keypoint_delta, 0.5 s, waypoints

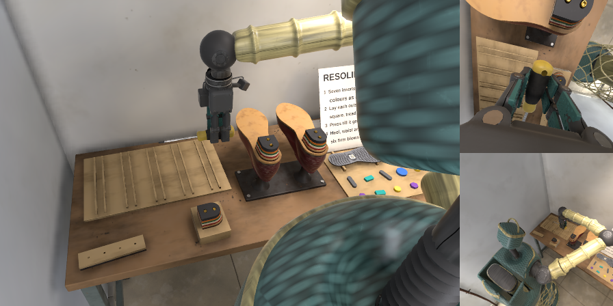R -12 567 708, 0 100 0, 24 0 -97, 32. Base. Camera 822, 2 67 74, 100 -3 0

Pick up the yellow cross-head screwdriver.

R666500598507499491497499507 B500500500
